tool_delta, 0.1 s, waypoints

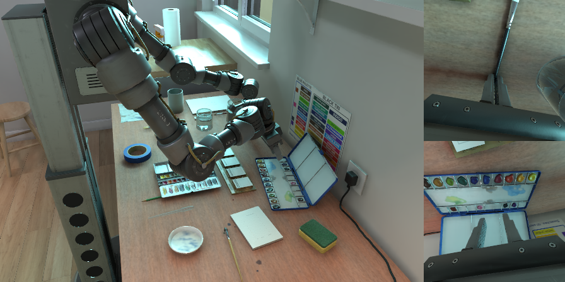R 231 672 987, 41 91 11, -28 0 96, 34. L 163 773 1321, 0 100 0, -14 0 99, 4. Base. Camera 786, 0 53 85, 100 0 0

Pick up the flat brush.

R501501499498495500496 L501492471500500500496 B500500499
